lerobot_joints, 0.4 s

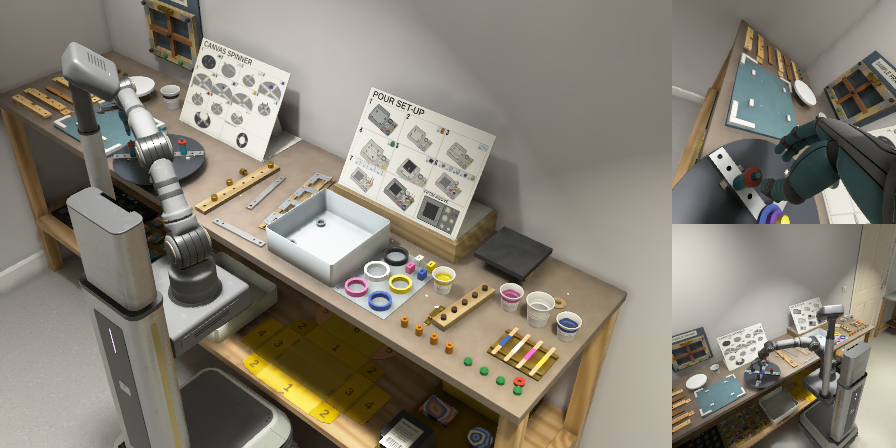R joints -76 27 -11 63 -4 55 16, 274 523 1002, -1 0 -100, 59 81 0, 32, tips 13 16 104, 20 61 105, 5 62 105. Torso joints 417. Base. Camera -900 -1357 2248, 60 52 -61, 65 -76 -1
{"j1.pos": -76.2, "j2.pos": 27.3, "j3.pos": -10.9, "j4.pos": 62.8, "j5.pos": -4.1, "j6.pos": 54.5, "j7.pos": 15.7, "grip.pos": 40, "thumb_x.pos": 13.2, "thumb_y.pos": 16.4, "thumb_z.pos": 104.2, "index_x.pos": 20.4, "index_y.pos": 61.3, "index_z.pos": 105.2, "middle_x.pos": 5.3, "middle_y.pos": 61.6, "middle_z.pos": 105.1, "t1.pos": 417.2, "forward.pos": 0.0, "left.pos": 0.0, "turn_left.pos": 0.0}

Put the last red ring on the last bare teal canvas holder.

{"j1.pos": -76.2, "j2.pos": 26.7, "j3.pos": -10.9, "j4.pos": 63.5, "j5.pos": -4.1, "j6.pos": 54.3, "j7.pos": 15.7, "grip.pos": 40, "thumb_x.pos": 13.2, "thumb_y.pos": 16.6, "thumb_z.pos": 104.2, "index_x.pos": 20.4, "index_y.pos": 61.4, "index_z.pos": 105.2, "middle_x.pos": 5.2, "middle_y.pos": 62.5, "middle_z.pos": 105.0, "t1.pos": 417.2, "forward.pos": -1.1, "left.pos": -10.2, "turn_left.pos": 0.0}
